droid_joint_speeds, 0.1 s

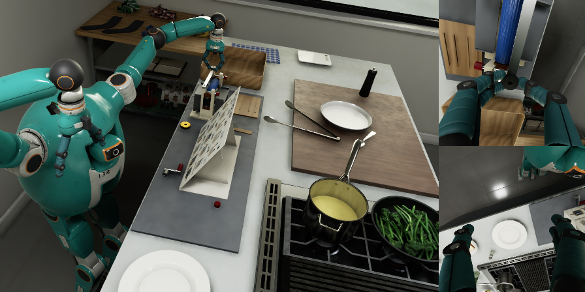R joints 4 143 42 93 -31 108 127, 278 -265 405, 0 0 -100, 0 100 0, 126, tips 0 -75 146, 12 74 147, -12 74 147. L joints 96 121 -87 60 -78 103 162, 191 752 210, -1 0 -100, -93 -38 1, 19, tips 0 18 145, 12 -18 146, -12 -18 147. Torso joints 485. Base. Camera 870 -828 1078, -27 73 -62, 90 42 10

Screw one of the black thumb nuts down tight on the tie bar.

[0.00, 0.00, 0.00, 0.00, 0.00, 0.00, 0.00, 0.00, 0.000, 0.000, 0.000, 0.000, 0.000, 0.000, 0.000, 0.000, 0.000, -0.11, -0.01, 0.08, -0.01, 0.02, 0.01, -1.86, 0.99, 0.000, -0.029, -0.019, 0.000, 0.026, -0.009, 0.000, 0.024, -0.013, 0.000, 0.000, 0.000, 0.00]
